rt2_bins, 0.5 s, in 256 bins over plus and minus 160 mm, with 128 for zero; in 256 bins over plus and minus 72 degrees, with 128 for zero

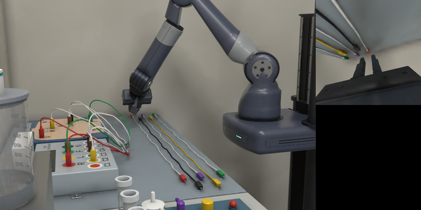R 443 -337 911, -1 -78 -63, 100 -2 1, 21. Base. Camera 718 1206 1237, -23 -95 -20, -97 24 -2

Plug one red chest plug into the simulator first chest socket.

0 128 122 121 127 129 129 207 128 128 128
